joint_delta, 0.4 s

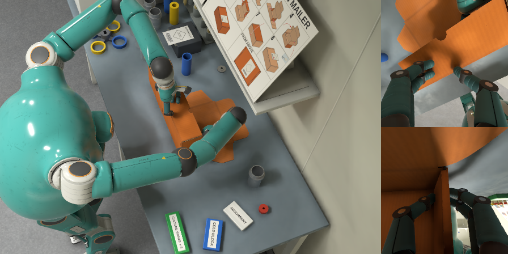R joints 89 23 -79 40 115 -116 127, 443 -106 33, -73 -2 -68, 2 -100 1, 19, tips 0 -24 145, 12 12 143, -12 11 146. L joints 114 47 -83 111 -84 79 -37, 425 31 163, 17 -2 -99, -56 -83 -7, 36, tips 0 26 144, 12 -27 146, -12 -27 146. Torso joints 467. Base. Camera 71 -927 1662, 22 48 -85, 94 -35 4

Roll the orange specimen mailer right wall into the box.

R508512477509519507495481t500528490i500487495m500474488 L497495491500491502503502t500502501i500501500m500499501 B500500500
